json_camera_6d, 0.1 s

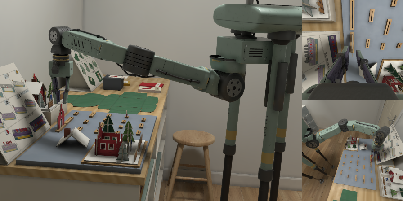R -352 -7 1653, -4 97 22, 100 6 -8, 20. Base. Camera 516, 5 -97 -22
{"arm": {"position": [-0.352, -0.007, 1.653], "rotation": [0.087, -0.221, 0.971, 0.995, 0.059, -0.075], "gripper": 0.020}, "base": [0.000, 0.000, 0.000]}

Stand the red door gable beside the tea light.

{"arm": {"position": [-0.355, 0.038, 1.663], "rotation": [0.087, -0.223, 0.971, 0.995, 0.065, -0.074], "gripper": 0.020}, "base": [0.000, 0.000, 0.000]}
